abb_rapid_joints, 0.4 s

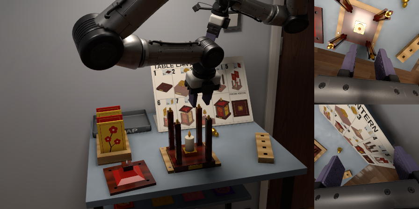R joints 11 44 -33 138 -151 102 32, 364 -240 369, 34 -3 -94, 32 -94 14, 94. L joints 48 36 -120 134 8 -79 -97, 206 103 236, 27 -18 -95, -54 -84 0, 36. Torso joints 620. Base. Camera -301 895 593, 61 -70 -36, -77 -64 -6
T_ROB_R: MoveAbsJ [10.7,44.0,-32.7,138.0,-151.0,102.0,31.7], vmax, fine, tool0;
T_ROB_R: g_MoveTo 94.0;
T_ROB_L: MoveAbsJ [48.3,36.2,-119.7,133.5,8.2,-78.5,-96.8], vmax, fine, tool0;
T_ROB_L: g_MoveTo 35.8;
Set_torso [620.0];
Set_base [0.0,0.0,0.0];

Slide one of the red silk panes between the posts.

T_ROB_L: MoveAbsJ [51.1,41.2,-109.4,129.2,18.2,-78.7,-87.1], vmax, fine, tool0;
T_ROB_L: g_MoveTo 32.7;
Set_base [-0.1,-0.1,0.0];
